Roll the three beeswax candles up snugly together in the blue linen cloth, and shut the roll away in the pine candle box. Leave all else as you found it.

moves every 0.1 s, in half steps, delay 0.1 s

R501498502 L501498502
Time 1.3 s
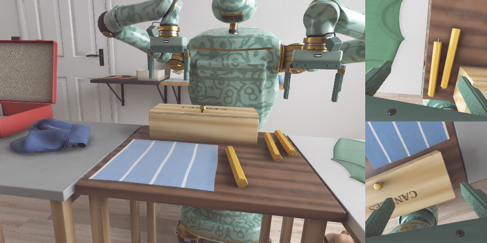C515 R488518460500600500404500529110e431470503 L588526421500600500404500529110e655488441

B501496502
B505485507
R498500501 L498500501 B511470515
B516457521
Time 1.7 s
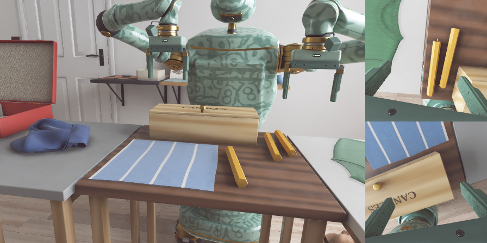C515 R486517459500600500404500528110e428470502 L586526421500600500404500527110e653488442

B518449525
B519445526
B519448525
B516455522
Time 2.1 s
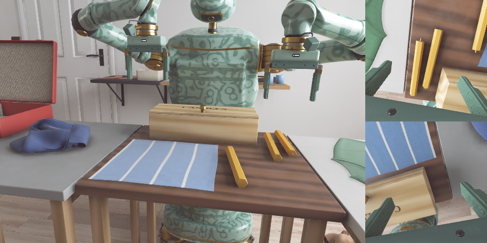C515 R469517452500600500402500521110e411470492 L572526422500600500402500521110e639488447

B512466517
B506481510
hold
hold
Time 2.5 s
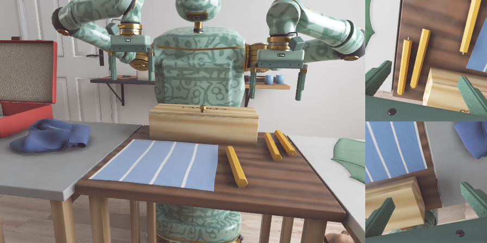C515 R460518448500600501401500517110e399470484 L564526422500600500401500516110e629488451

hold
hold
hold
hold
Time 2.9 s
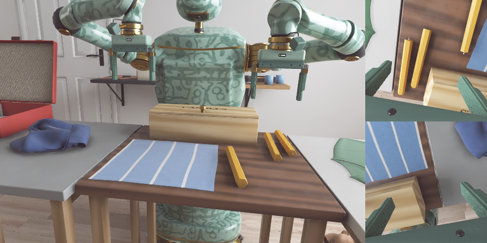C515 R461518448500600500401500517110e399470484 L565526422500600500401500516110e629488451

hold
R487504498500500500460 L483510493500498500460
R472508493500500500460 L463522484500496500460
R459514487500500500460 L443534474500494500460
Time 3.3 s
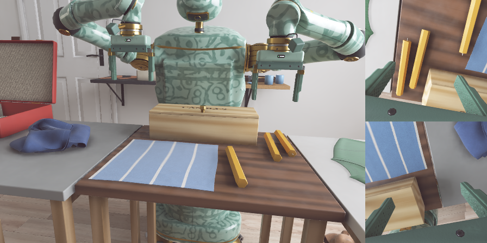C515 R460518448500600500401500517095e398470484 L563528421500600500401500515083e628488450

R451516486500500500460 L429540468500492500476
R447518485498500500460 L423544465500490500500
R444518483498500500483 L420546463498490502500
R449516485 L425544467498492502500
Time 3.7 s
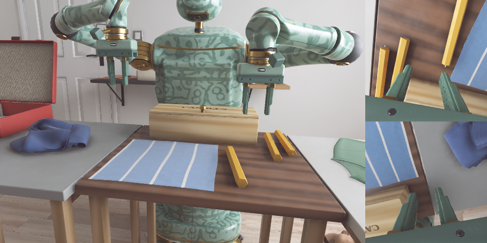C515 R449522444500600500401500517024e394473489 L548536414501600500400501509046e616491440

R457514487 L436538471498494502500
R470510491 L451528478498494500500
R479506496 L469518485
R489502498 L484508493
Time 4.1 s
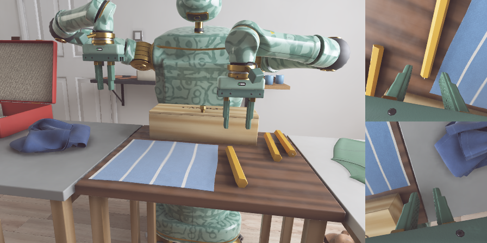C515 R441525442500600500401500517024e390476493 L536544408501600500400501505046e604495434

hold
hold
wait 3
R500498502 L500498502
R501498504
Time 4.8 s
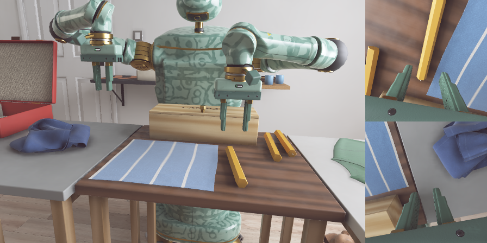C515 R440525441500600500401500517024e390476493 L535545407500600500400500505046e602496433

R501498504500502500500
hold
hold
R500498500 L500516486500498500500
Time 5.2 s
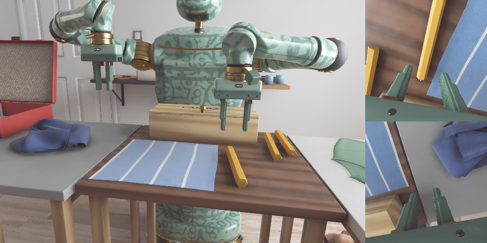C515 R440525442500600500402500518024e390476494 L535544408500600500400500505046e602496433

L499536470e489536496
L499552462
L499558462500498500500
L499554470
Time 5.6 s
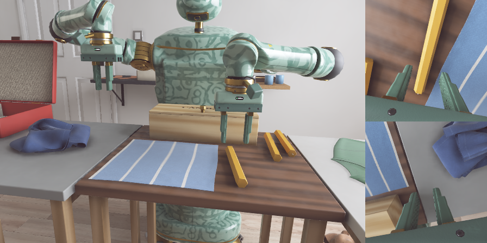C515 R440525441500600500402500518024e390476493 L535553401500600500400500504046e600502432

L498550478
L499544484
L500538488
L499522494
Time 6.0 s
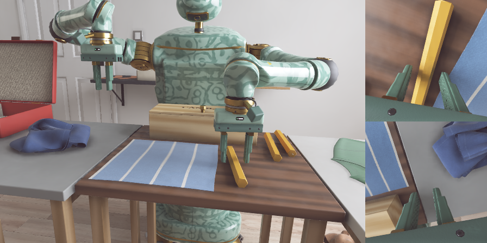C515 R440525442500600500402500518024e390476493 L535563396500600500400500503046e597509432

hold
hold
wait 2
L500502502
L500506502500500502500
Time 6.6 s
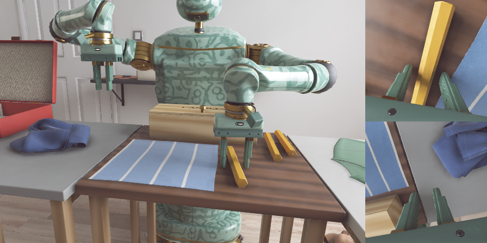C515 R440525442500600500402500518024e390476493 L534565396500600500400500503046e596511432

L500508502
L500506500
hold
hold
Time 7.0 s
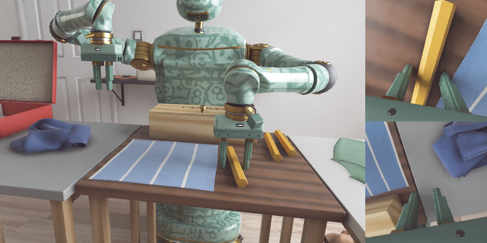C515 R440525442500600500402500518024e390476493 L534566396500600500400500503046e597511432

L500504500500500500471
hold
L498502502
L498500502
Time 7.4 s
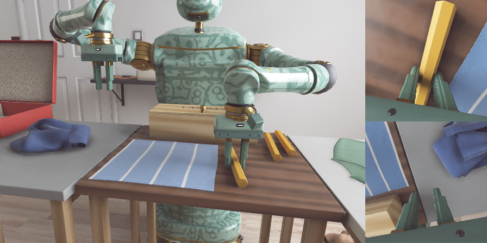C515 R440525442500600500402500518024e390476493 L535566396500600500400500502024e597511432

hold
L498494502500502502492
L498474502
L498452500
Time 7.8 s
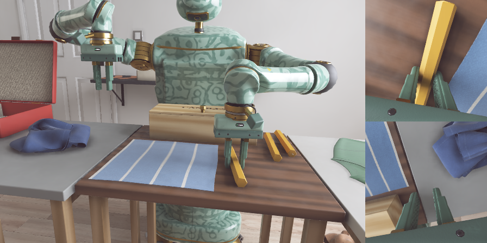C515 R440525442500600500402500518024e390476493 L534565396500600500400500503024e597511432

L492446503500506500500
L483456509500518498500
L468472516500536498500
L455486520500552500500
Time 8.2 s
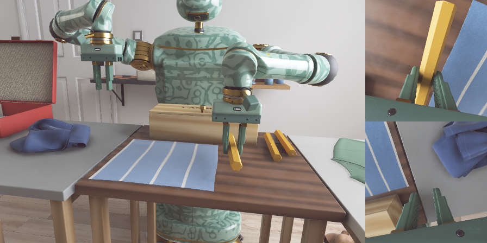C515 R440525442500600500402500518024e390476493 L532556397500600500401500512024e596506431

L447496524500562500500
L443502524500566500500
L441502525500564502500
L441502525498564502500
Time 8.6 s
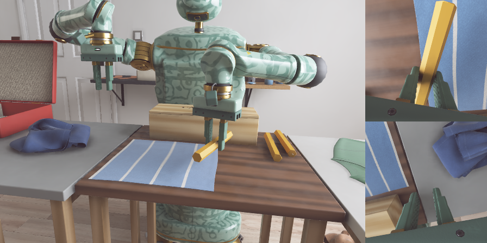C515 R440525442500600500402500518024e390476493 L521555402500600500416500554024e587507430

L441500525498566500500e449524499
L442500527498566500500
L440502527500566500500
L441502525500566500500
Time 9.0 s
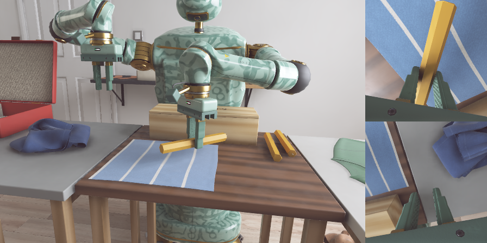C515 R440525442500600500402500518024e390476493 L508556407500600500451500587024e577511429

L442502527500566502500
L444502526498564502500
L451504521498558502500
L460508517498552500500
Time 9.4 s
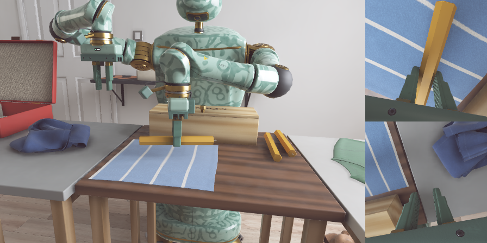C515 R440525442500600500402500518024e390476493 L496557412500600500496500600024e565514431

L472518513498534500500
L481530509500516500500e480532514
L491538504
L496536503
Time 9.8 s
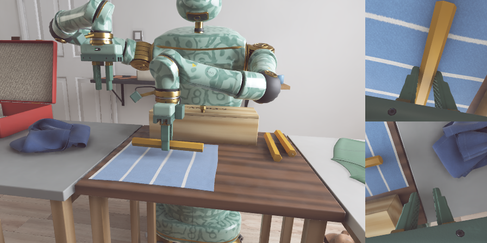C515 R440525442500600500402500518024e390476493 L490562414500600500517500599024e559519433

L500520502
hold
hold
hold
L500498500500502500512
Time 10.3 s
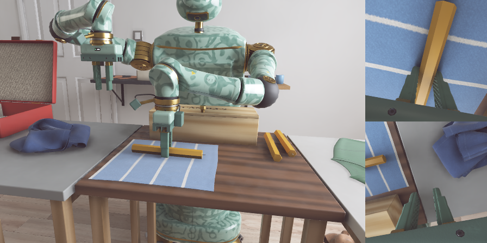C515 R440525442500600500402500518024e390476493 L490566414500600500517500599024e558523434

hold
L500496502
L500492502
L502472502
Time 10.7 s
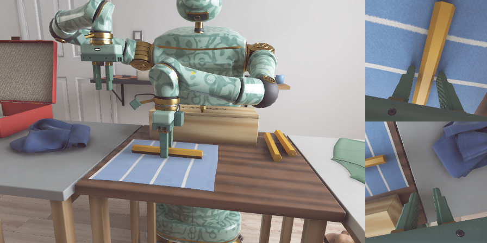C515 R440525442500600500402500518024e390476493 L490565414500600500518500598036e558523434

L506452501
L525448504498512500500
L550456509500526500500
L584470514500540500500
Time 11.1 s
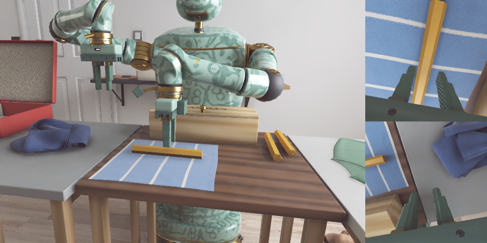C515 R440525442500600500402500518024e390476493 L493557415500600499523501597036e560517432

L606480516500552500500e603508494
L617488518500558500500e608516503
L619488520500560498500e610514511
L621488519500558498500e613500517
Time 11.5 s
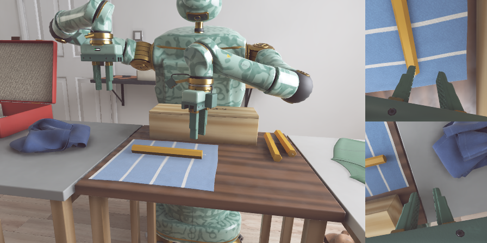C515 R440525442500600500402500518024e390476493 L515552418499600499557501582036e580518431

L619488518502558498500e614492525
L621488519502560498500e613486533
L619488520502560498500e611486543
L619488520502560498500e609482552
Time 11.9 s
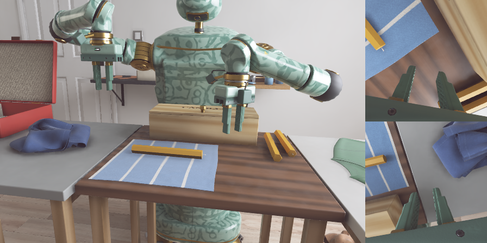C515 R440525442500600500402500518024e390476493 L540550422499600499586501552036e604518436

L617488518500558498500e606484562
L619488520500558500500e598492572
L617488518500558500500e589490578
L602490516502552498500e578482574
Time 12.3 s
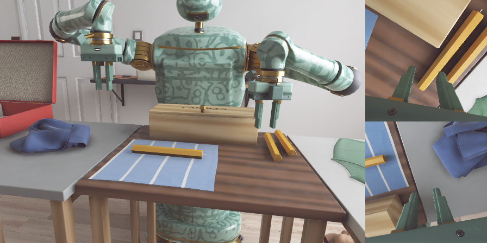C515 R440525442500600500402500518024e390476494 L564547425499600499599501512036e626515449

L584492514500542498500
L557494510500528498500
L536496506500516498500
L517498503502508500500
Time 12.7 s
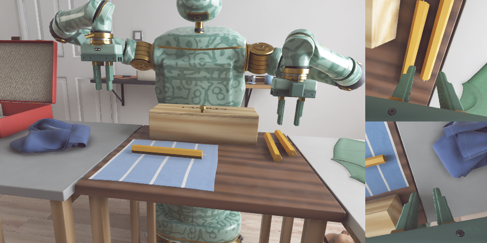C515 R440525442500600500402500518024e390476493 L579546428500600499599500486036e638512462

hold
hold
hold
L503516518
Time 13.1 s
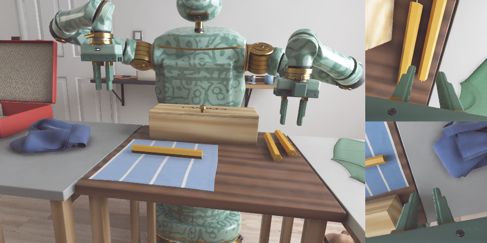C515 R440525442500600500402500518024e390476493 L580546428500600500599500484036e640512464

L506534533500498498500
L508548543
L505552542500496500500
L504550534
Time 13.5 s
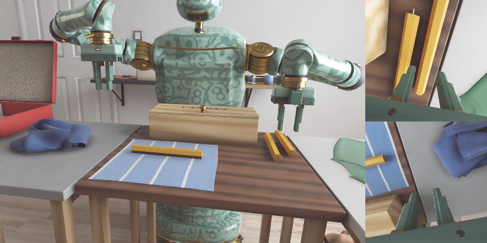C515 R440525442500600500402500518024e390476493 L581553435501600500599499484036e642513468

L504548524
L503542516
L502536512
L501520508
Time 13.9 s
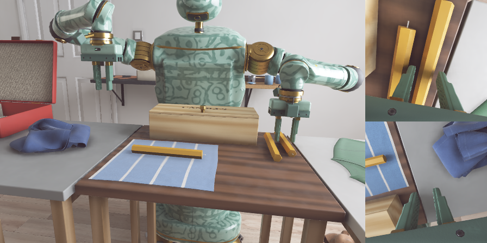C515 R440525442500600500402500518024e390476493 L582563439500600500599500485036e645515474

L501506504
hold
hold
L500498500498500500481
hold
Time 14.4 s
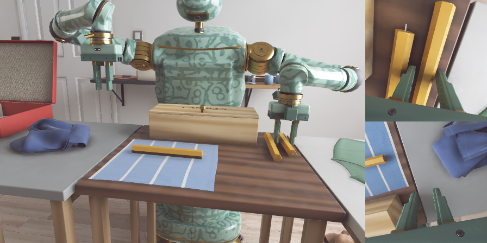C515 R440525442500600500402500518024e390476493 L582565440500600500599500485036e645516475

L500496502500500500500
hold
L500496500500500500492
L500492500
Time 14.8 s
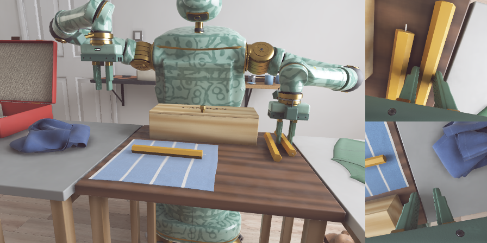C515 R440525442500600500402500518024e390476493 L582565440500600500599500485024e645515475

L500472500
L499452496
L490450477
L479462453
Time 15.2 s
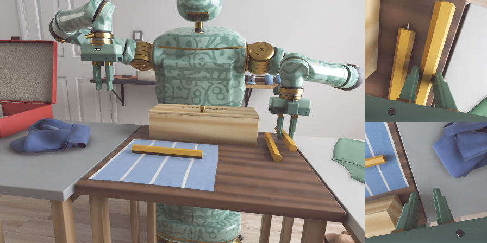C515 R440525442500600500402500518024e390476493 L582559439500600499599500485024e645514474

L470478424
L463490405
L455494396
L446496400498498500500
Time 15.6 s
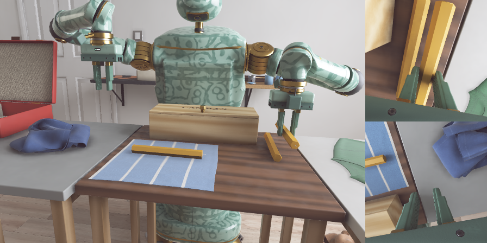C515 R440525442500600500402500518024e390476493 L577554425500600500599500485024e636518461

L429498421498482498500
L413500444498462498500
L397500469498446500500e419498441
L388502487498440500500e418496450
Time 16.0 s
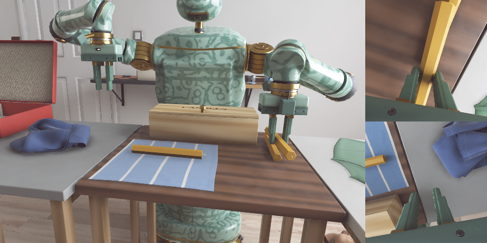C515 R440525442500600500402500518024e390476493 L562554408501600501600499499024e620519445

L386504496498436500500
L382502499498436500500
L382502501498436502500
L382502501498436502500
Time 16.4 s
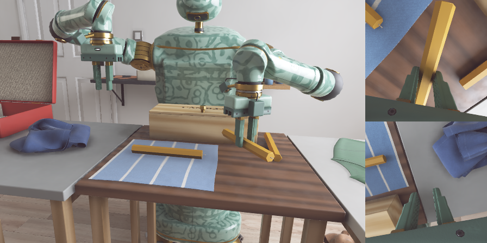C515 R440525442500600500402500518024e390476493 L539554405501600500591499542024e602516435

L384504500500436502500e400488477
L382504499500436502500e394488484
L382504499498436502500e393486493
L386502500498436500500
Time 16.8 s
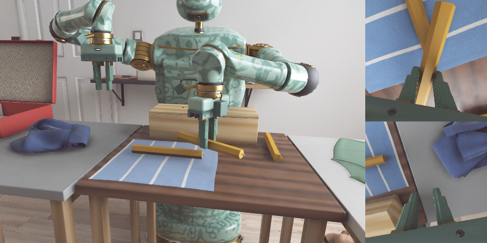C515 R440525442500600500402500518024e390476493 L515555405501600501563499578024e580513430

L395506502498440500500
L409508500498448502500
L437520499498466502500
L465532500498482502500
